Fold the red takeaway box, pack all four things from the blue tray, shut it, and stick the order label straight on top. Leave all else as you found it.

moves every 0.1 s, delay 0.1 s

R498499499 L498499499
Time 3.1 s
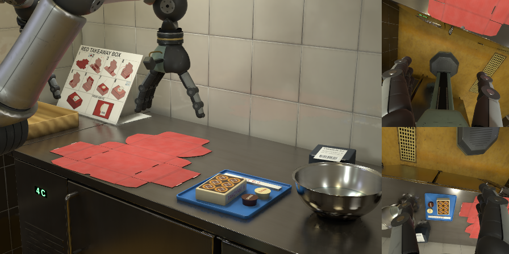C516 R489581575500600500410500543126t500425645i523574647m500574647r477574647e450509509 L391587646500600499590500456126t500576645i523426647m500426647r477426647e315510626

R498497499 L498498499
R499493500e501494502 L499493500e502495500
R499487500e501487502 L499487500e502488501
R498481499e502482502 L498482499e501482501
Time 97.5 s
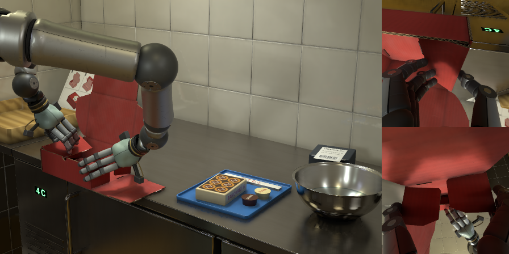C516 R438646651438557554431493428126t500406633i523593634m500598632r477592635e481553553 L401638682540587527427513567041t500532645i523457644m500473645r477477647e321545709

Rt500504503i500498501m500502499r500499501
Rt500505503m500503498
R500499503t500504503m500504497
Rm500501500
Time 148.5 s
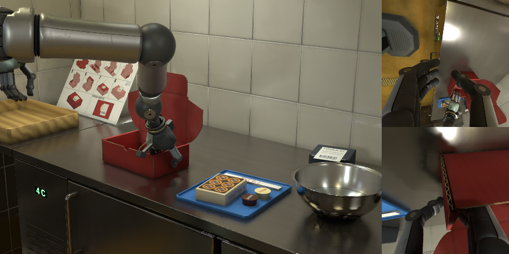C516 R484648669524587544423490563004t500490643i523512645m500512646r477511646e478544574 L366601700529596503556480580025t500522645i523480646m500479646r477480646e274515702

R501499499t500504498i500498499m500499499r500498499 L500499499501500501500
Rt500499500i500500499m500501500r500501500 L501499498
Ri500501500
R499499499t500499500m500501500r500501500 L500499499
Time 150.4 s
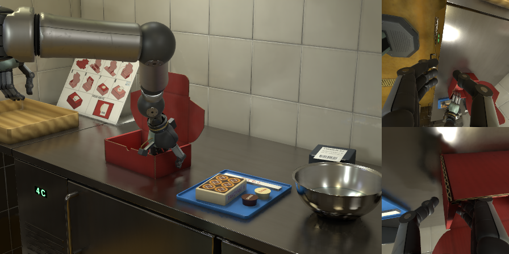C516 R484647669522588542422490562027t500477645i523522647m500522647r477522647e478544574 L365600700529596504556480580029t500524645i523478647m500477646r477478646e273515701

R492466490491500508500t500499500i500501500m500501500r500501500
R493461488491500509500t500495500i500504500m500504500r500504500e500473504 Le502501501
R496461484490499508500t500499500i500501500m500501500r500501500
R498466479490499506500t500496500i500504500m500504500r500504500
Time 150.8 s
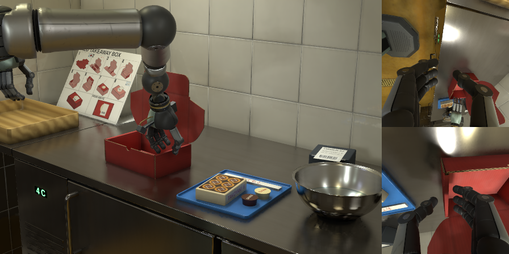C516 R482633665512594531423489563032t500474645i523524647m500524647r477524647e479535574 L365600700529596504556480580029t500524645i523478647m500477646r477478646e273515702

R500473472491500505500t500499500i500501500m500501500r500501500
R505479463493501504500t500496500i500504500m500504500r500504500
R511482455493500502500t500499500i500501500m500501500r500501500
R514485449493500502500t500496500i500504500m500504500r500504500
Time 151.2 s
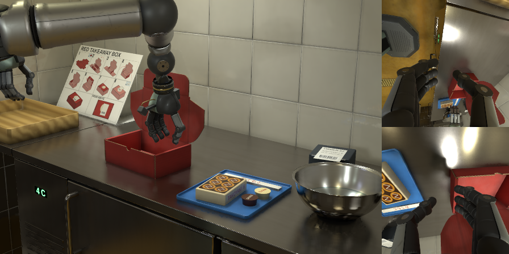C516 R483622651506598519424492564037t500472645i523527647m500527647r477527647e480527569 L365601700529596504556480580029t500524645i523478647m500477646r477478646e273515702

R514488447493500502500t500499500i500501500m500501500r500501500
R513492449494500501500t500496500i500504500m500504500r500504500e503494467
R511494451495500501500t500499500i500500499m500501500r500500499e501493468
R508496452496500501500t500496500i500504500m500504500r500503500
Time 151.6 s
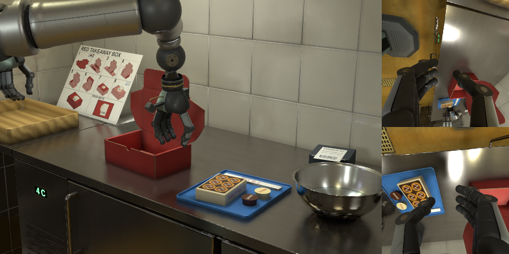C516 R489618629504599510424497564042t500469645i523530647m500530647r477530647e482523553 L365600700529596504556480580029t500524645i523478647m500477646r477478646e273515702

R508497451497500500500t500499500i500501500m500501500r500501500
R507498451497500500500t500496500i500504500m500504500r500504500
R506498454497500500500t500496500i500503500r500504500
R503499472i500503500
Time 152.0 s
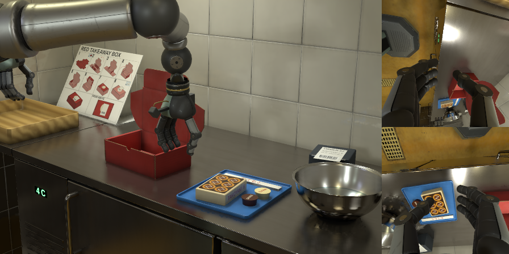C516 R493616608504600506424499564047t500467645i523532647m500532647r477532647e481523536 L365600700529596504556480580029t500524645i523478647m500477646r477478646e273515702

R501499490
hold
hold
hold
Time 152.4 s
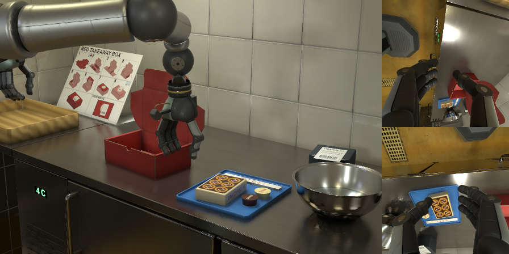C516 R494616604504600505424500564052t500464645i523534647m500534647r477534647e481524530 L365600700529596504556480580029t500524645i523478647m500477646r477478646e273515702

hold
L499498498
R499499499
hold
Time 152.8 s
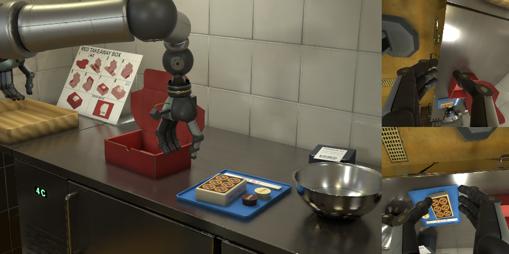C516 R494616604504600505424500564052t500464645i523534647m500534647r477534647e481524530 L365600700529596504556480580029t500524645i523478647m500477646r477478646e273515702

hold
B503498500
L499499499 B513490500
B526481499
B536473499
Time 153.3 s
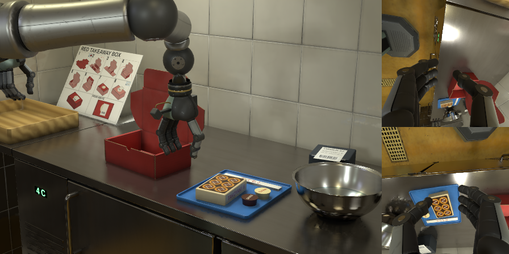C516 R495616604505600505424500565052t500464645i523534647m500534647r477534647e483524531 L367600700529596504556479580029t500524645i523478647m500477646r477478646e275515702

B539470499
B538470499
B531476499
B521485500
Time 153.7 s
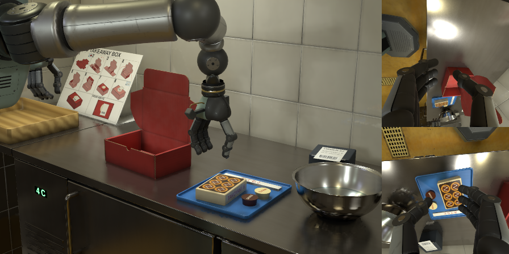C516 R518618609503600504424500565052t500464645i523534647m500534647r477534647e503524535 L390601705528596504557480580029t500524645i523478647m500477646r477477646e296515707

hold
hold
hold
hold
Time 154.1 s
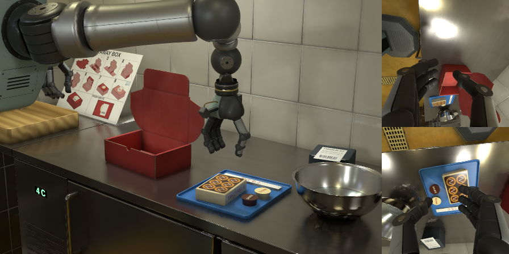C516 R522616609504600505424500565052t500464645i523534647m500534647r477534647e509524536 L394600706529596504557480580029t500524645i523478647m500477646r477477646e301515708

R504503500
hold
hold
hold
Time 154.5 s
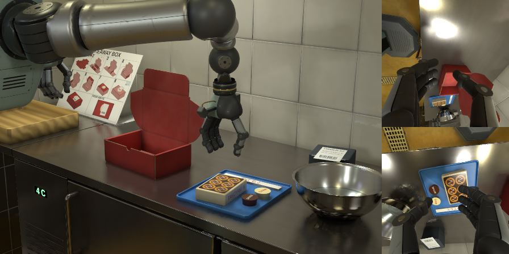C516 R523617610504600505424500565052t500464645i523534647m500534647r477534647e509524536 L395600706528596504557480580029t500524645i523478647m500477646r477477646e302515708

hold
hold
R507506503500508500500
R515513506500515501500
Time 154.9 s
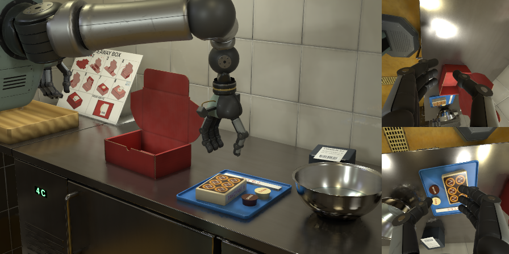C516 R522616609504600505424500565052t500464645i523534647m500534647r477534647e509524536 L394600706529596504556480580029t500524645i523478647m500477646r477477646e302515708

R517515507499518501500
R516513506499518501500
R515513506500518501500
R515513506500518501500i500501500m500501500
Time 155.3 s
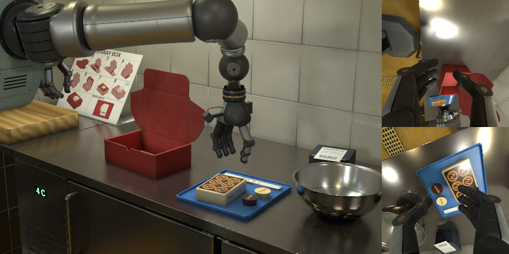C516 R529622612503600503442500582052t500464645i523534647m500534647r477534647e510526543 L395600706528596504557480580029t500524645i523478647m500477646r477477646e302515708

R515513506500518501500
R516513506500518500500
R516514506500518500500
R516513507500518501500
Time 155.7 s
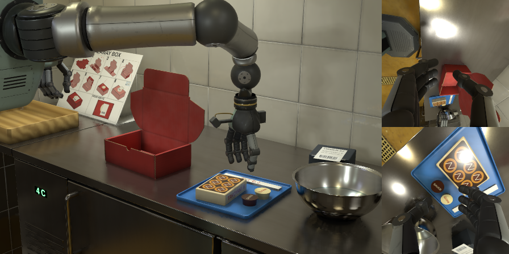C516 R536629615502600501467499594052t500464645i523535647m500534647r477534647e511530549 L394600706529596504556480580029t500524645i523478647m500477646r477477646e302515708

R516513507500518501500
R516513506499518500500e500506524
R516513506499517500500
R515512506500516500500
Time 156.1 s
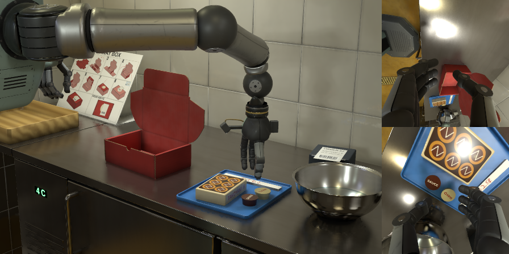C516 R544635618501600500494500600052t500464645i523535647m500535647r477534647e511533558 L395600706529596504556480580029t500524645i523478647m500477646r477477646e302515708

R508507503501510500500
hold
R499499499500501500500
R499499499
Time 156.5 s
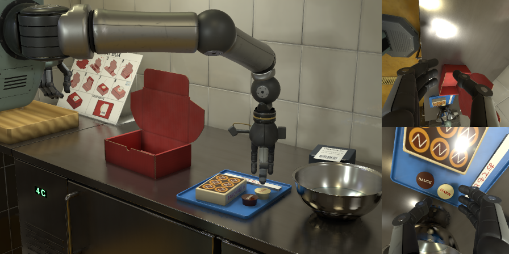C516 R548639620500600500509500600052t500464645i523535647m500535647r477534647e511536563 L395600706529596504556480580029t500524645i523478647m500477646r477477646e302515708

hold
hold
hold
L500500499
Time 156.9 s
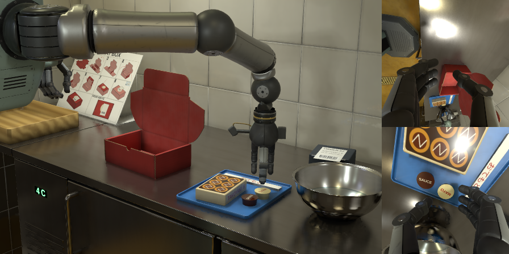C516 R548639620500600500510500600052t500464645i523535647m500535647r477534647e511536564 L394600706529596504556480580029t500524645i523478647m500477646r477477646e302515708

hold
hold
hold
R499512500
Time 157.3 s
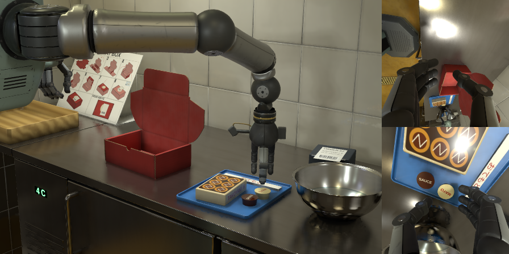C516 R548639620500600500510500600052t500464645i523535647m500535647r477534647e511536563 L395600706529596504556480580029t500524645i523478647m500477646r477477646e302515708

R499524501
R499525500
R499519500
R499515499
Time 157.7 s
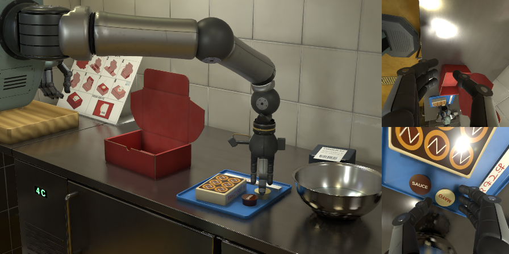C516 R548648621500600500510500600052t500464645i523535647m500535647r477534647e510540566 L395600706529596504556480580029t500524645i523478647m500477646r477477646e302515708

R499510499
R499505499
hold
hold
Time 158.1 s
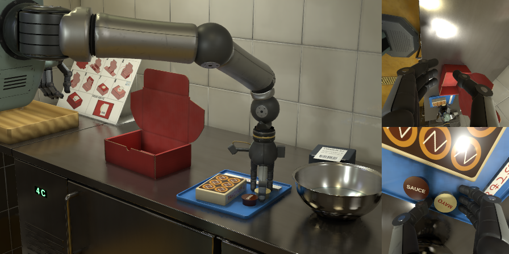C516 R548652621500600500510500600052t500464645i523535647m500535647r477534647e510543567 L395600706529596504556480580029t500524645i523478647m500477646r477477646e302515708

Rt500502500i500498500m500498500r500498500
Rt500506500i500495500m500494500r500495500
Rt500509500i500491500m500491500r500491500
Rt500512500i500489500m500489500r500489500
Rt500503499i500499500m500498500r500499500
Rt500506498i500499499m500497499r500499499
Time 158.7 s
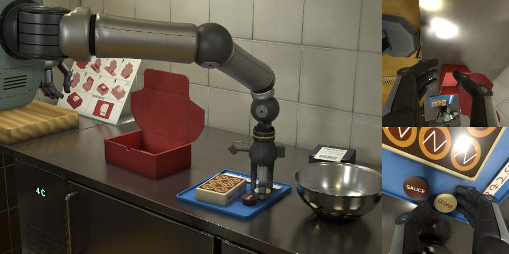C516 R548652621500600500510500600039t500471645i523527647m500528647r477527647e510543567 L395600706529596504556480580029t500524645i523478647m500477646r477477646e302515708

Rt500509497i500498499m500494498r500498499
Rt500510497i500496499m500493498r500496499
Rt500510497i500495499m500491498r500495499
Rt500509498m500489498
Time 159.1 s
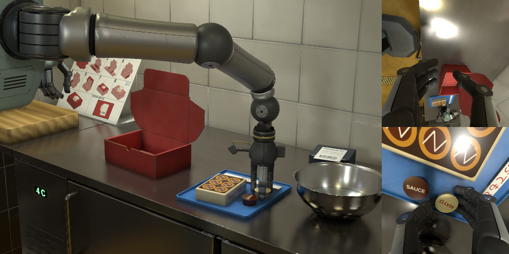C516 R548652621500600500510500600037t500474644i523525646m500529647r477525646e510543567 L395600706529596504556480580029t500524645i523478647m500477646r477477646e302515708

hold
Rm500487497r500497500
Ri500499500
hold
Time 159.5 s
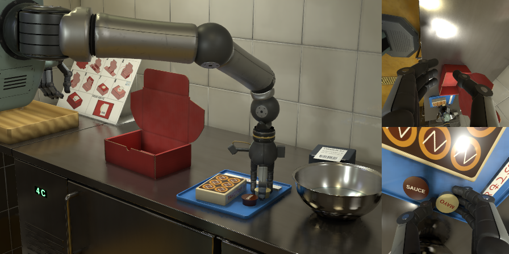C516 R548652621500600500510500600037t500475644i523522645m500530647r477523646e510543567 L395600706529596504556480580029t500524645i523478647m500477646r477477646e302515708

hold
hold
R499488499
R498476500500499500500
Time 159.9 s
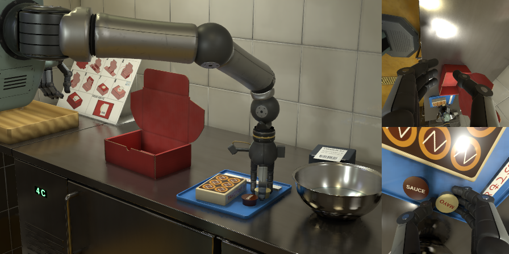C516 R548652621500600500510500600037t500475644i523521645m500529647r477522646e510543567 L395600706529596504556480580029t500524645i523478647m500477646r477477646e302515708

R495466502500496500500
R490462505500492500500
R481461512500488500500e501478499
R473465518500486500500e500478503
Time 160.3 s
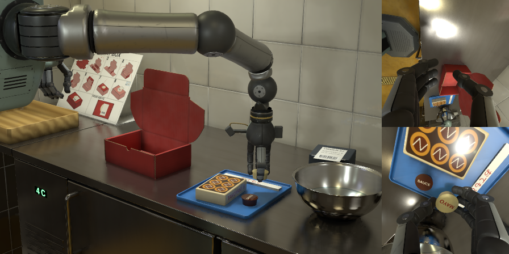C516 R545637623500600500501500600037t500475644i523521645m500529647r477522646e511536564 L395600706529596504556480580029t500524645i523478647m500477646r477477646e302515708

R469474522500484499500e499483506
R466485524501483498500 L499500500
R462491526501483498500
R460491529501484498500
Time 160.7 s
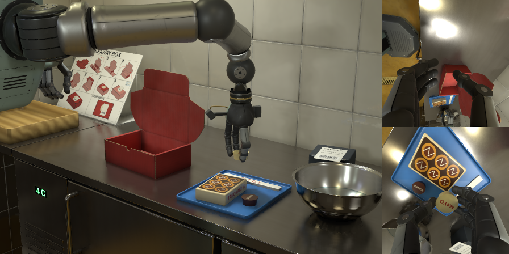C516 R531628633503600501477499597037t500475644i523521645m500529647r477522646e511529564 L395601706529596504556480580029t500524645i523478647m500477646r477477646e302515708

R459493531501484498500
R457494532501484499500e494494527
R457495533502484499500
R459496533502484498500
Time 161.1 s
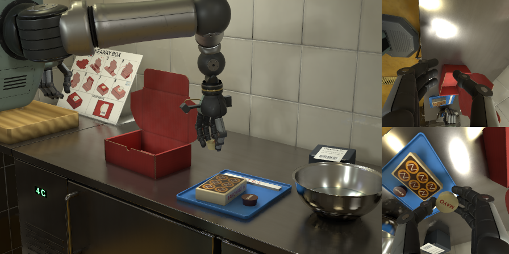C516 R513625647504600504454499589037t500475644i523521645m500529647r477522646e509527573 L395600706529596504556480580029t500524645i523478647m500477646r477477646e302515708

R460498532501485498500
R462499533501487499500
R464500534501490499500e484499538
R466501535501492499500
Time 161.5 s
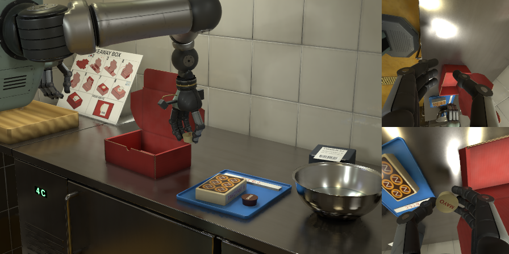C516 R496624662506600507436498577037t500475644i523521645m500529647r477522646e504527586 L395600706529596504556480580029t500524645i523478647m500477646r477477646e302515708

R467501537500492499500
R468503537500492499500
R468504538501492499500
R471504536501493499500
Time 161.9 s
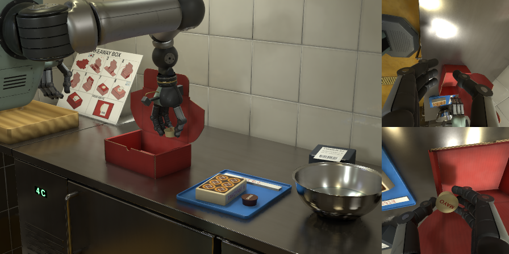C516 R481626678506600507427500569037t500475644i523521645m500529647r477522646e495527603 L394601707529596504556480580029t500524645i523478647m500477646r477477646e302515708

R483502521
R494500506
hold
hold
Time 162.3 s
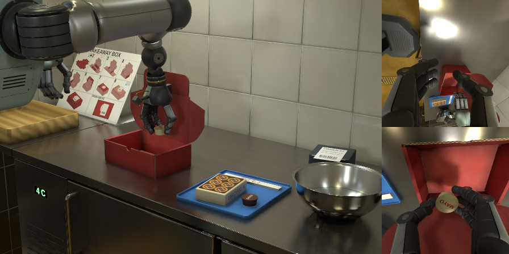C516 R475627687507599508424500565037t500475644i523521645m500529647r477522646e487529613 L394601707529596504556480580029t500524645i523478647m500477646r477477646e302515708

R500499498500499500500
hold
R500508500499500500500
R502523502498500502500e492513510
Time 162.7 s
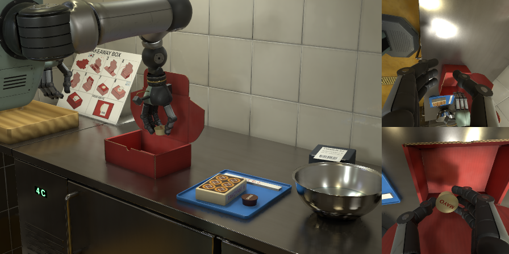C516 R475627687507599508424500565037t500475644i523521645m500529647r477522646e487529613 L394600707529596504556480580029t500524645i523478647m500477646r477477646e302515708

R502532502497500503500i500499500m500487497r500497499
R502531501498500502500
R500528500499500501500
R500524499499500501500
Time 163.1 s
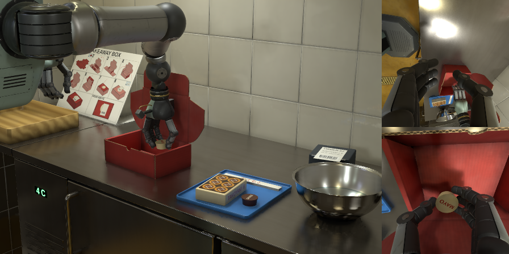C516 R476641688504600504424500565037t500475644i523520645m500529647r477522646e484536617 L395601707529596504556480580029t500524645i523478647m500477646r477477646e302515708

R500521499
R501518499500500501500
R500513498499500501500
R500510498
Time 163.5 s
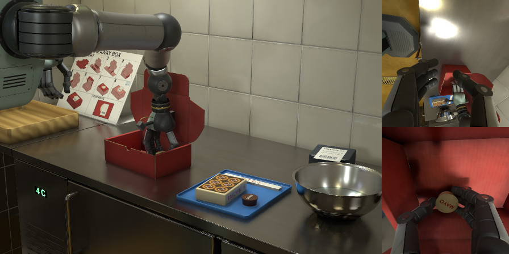C516 R476650688502600503424500565037t500475644i523520645m500529647r477522646e481543619 L394600707529596504556480580029t500524645i523478647m500477646r477477646e302515708

R500507499
R500502499500500500500
Rt500504499m500493498r500499499
R500499498t500501500m500500501r500500501
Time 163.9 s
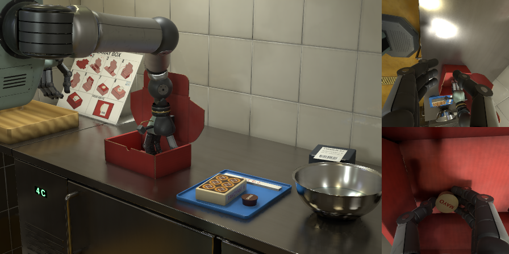C516 R476652688502600502424500565037t500475645i523520645m500529647r477522646e479545620 L394601707529596504556480580029t500524645i523478647m500477646r477477646e302515708

Rt500499500i500501500m500501500r500501500
Rm500501500r500501500
Rt500499500i500502500m500501500r500501500
Rt500499500i500502500m500501500r500502500
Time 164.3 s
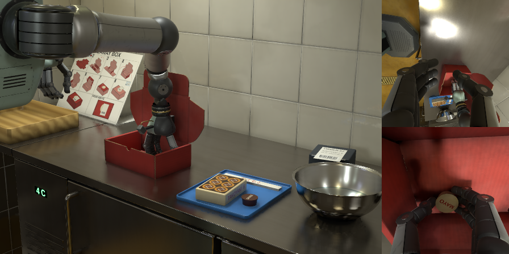C516 R476652688502600502424500565040t500473645i523521645m500531647r477523646e479545620 L394600707529596504556480580029t500524645i523478647m500477646r477477646e302515708

Rt500495500i500506500m500505500r500506500
Rt500490500i500511501m500509499r500510500
Rt500491500i500511501m500509499
Rt500494500m500505499
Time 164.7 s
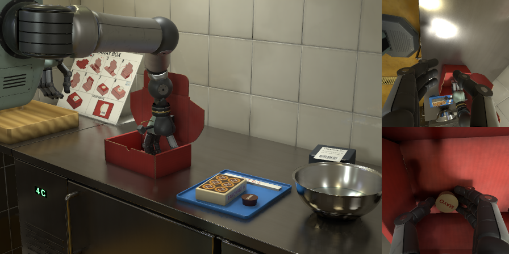C516 R476652688502600502424500565051t500468645i523528646m500536647r477530646e479545620 L394601707529596504556480580029t500524645i523478647m500477646r477477646e302515708

Rt500498500m500499500r500503501
Rm500497500
Rm500496500
Rm500497500
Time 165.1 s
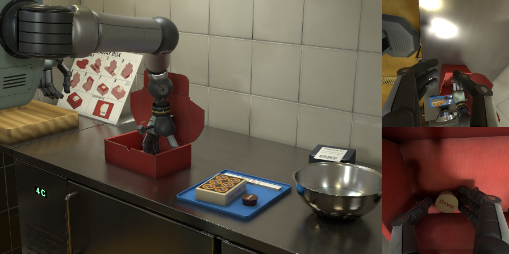C516 R476652688502600502424500565055t500464645i523533646m500537646r477534647e479545620 L394601707529596504556480580029t500524645i523478647m500477646r477477646e302515708

hold
hold
Rm500499500
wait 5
R501499498 L501498498
hold
hold
L500499498
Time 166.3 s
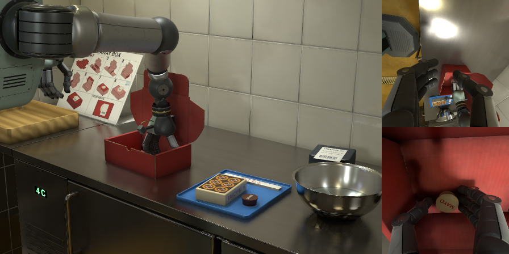C516 R476652688502600502424500565053t500464645i523533646m500535646r477534647e479545620 L395600706529596504556480580029t500524645i523478647m500477646r477477646e302514708

R500499498
R500497498
R500488498
R500476497501500499500
R499466496
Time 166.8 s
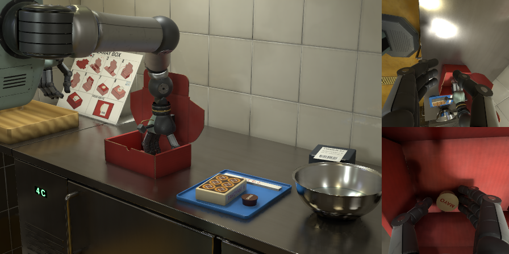C516 R476650688502600502424500565053t500464645i523533646m500535646r477534647e480544620 L395600706529596504556480580029t500524645i523478647m500477646r477477646e302514708

R499459494501500499500e510472494
R499457491
R500459487501501500500
R504472483501506500500
